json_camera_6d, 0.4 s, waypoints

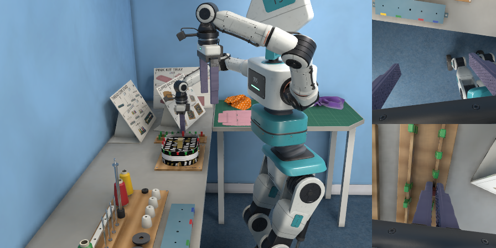R -17 41 2107, 5 94 33, 10 -33 94, 7. L 76 -97 1236, 4 94 34, -18 -32 93, 128. Base. Camera 790, -4 -94 -34
{"right": {"position": [-0.017, 0.041, 2.107], "rotation": [-0.994, 0.011, 0.107, 0.098, -0.332, 0.938], "gripper": 0.007}, "left": {"position": [0.076, -0.097, 1.236], "rotation": [-0.983, 0.098, -0.154, -0.178, -0.325, 0.929], "gripper": 0.128}, "base": [0.000, 0.000, 0.000]}

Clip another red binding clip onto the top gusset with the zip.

{"right": {"position": [-0.017, 0.032, 2.103], "rotation": [-0.995, 0.015, 0.099, 0.089, -0.333, 0.939], "gripper": 0.000}, "left": {"position": [0.076, -0.097, 1.236], "rotation": [-0.983, 0.098, -0.154, -0.178, -0.325, 0.929], "gripper": 0.128}, "base": [0.000, 0.000, 0.000]}
